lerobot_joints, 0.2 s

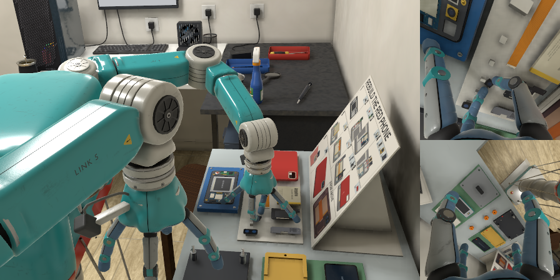R joints 103 95 -70 127 121 -98 -33, 316 -329 285, 0 0 -100, 0 100 0, 126, tips 0 -73 123, 72 0 123, 0 72 123, -72 0 123. L joints 85 41 -88 93 -91 73 132, 473 136 20, 0 0 -100, 45 89 0, 15, tips 0 14 123, 95 0 110, 0 -14 123, -96 0 108. Torso joints 409. Base. Camera 410 -782 687, -4 89 -45, 100 2 -5
{"right_j1.pos": 102.7, "right_j2.pos": 95.1, "right_j3.pos": -70.1, "right_j4.pos": 127.0, "right_j5.pos": 121.4, "right_j6.pos": -98.2, "right_j7.pos": -33.0, "right_grip.pos": 100, "right_thumb_x.pos": 0.0, "right_thumb_y.pos": -72.6, "right_thumb_z.pos": 123.2, "right_index_x.pos": 72.4, "right_index_y.pos": 0.0, "right_index_z.pos": 123.3, "right_middle_x.pos": 0.0, "right_middle_y.pos": 72.4, "right_middle_z.pos": 123.3, "right_ring_x.pos": -72.4, "right_ring_y.pos": 0.0, "right_ring_z.pos": 123.3, "left_j1.pos": 84.7, "left_j2.pos": 41.4, "left_j3.pos": -88.1, "left_j4.pos": 93.2, "left_j5.pos": -90.8, "left_j6.pos": 73.2, "left_j7.pos": 131.7, "left_grip.pos": 12, "left_thumb_x.pos": 0.0, "left_thumb_y.pos": 14.1, "left_thumb_z.pos": 123.1, "left_index_x.pos": 94.7, "left_index_y.pos": 0.0, "left_index_z.pos": 109.9, "left_middle_x.pos": 0.0, "left_middle_y.pos": -13.9, "left_middle_z.pos": 123.3, "left_ring_x.pos": -96.3, "left_ring_y.pos": 0.0, "left_ring_z.pos": 108.4, "t1.pos": 409.4, "forward.pos": 0.0, "left.pos": 0.0, "turn_left.pos": 0.0}

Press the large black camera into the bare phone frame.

{"right_j1.pos": 102.7, "right_j2.pos": 95.1, "right_j3.pos": -70.1, "right_j4.pos": 127.0, "right_j5.pos": 121.4, "right_j6.pos": -98.2, "right_j7.pos": -33.0, "right_grip.pos": 100, "right_thumb_x.pos": 0.0, "right_thumb_y.pos": -72.5, "right_thumb_z.pos": 123.2, "right_index_x.pos": 72.3, "right_index_y.pos": 0.0, "right_index_z.pos": 123.3, "right_middle_x.pos": 0.0, "right_middle_y.pos": 72.3, "right_middle_z.pos": 123.3, "right_ring_x.pos": -72.3, "right_ring_y.pos": 0.0, "right_ring_z.pos": 123.3, "left_j1.pos": 84.3, "left_j2.pos": 41.4, "left_j3.pos": -88.1, "left_j4.pos": 93.0, "left_j5.pos": -90.8, "left_j6.pos": 73.0, "left_j7.pos": 131.6, "left_grip.pos": 12, "left_thumb_x.pos": 0.0, "left_thumb_y.pos": 13.7, "left_thumb_z.pos": 123.1, "left_index_x.pos": 96.1, "left_index_y.pos": 0.0, "left_index_z.pos": 108.6, "left_middle_x.pos": 0.0, "left_middle_y.pos": -14.0, "left_middle_z.pos": 123.3, "left_ring_x.pos": -96.6, "left_ring_y.pos": 0.0, "left_ring_z.pos": 108.9, "t1.pos": 409.4, "forward.pos": 0.0, "left.pos": 0.0, "turn_left.pos": 0.0}
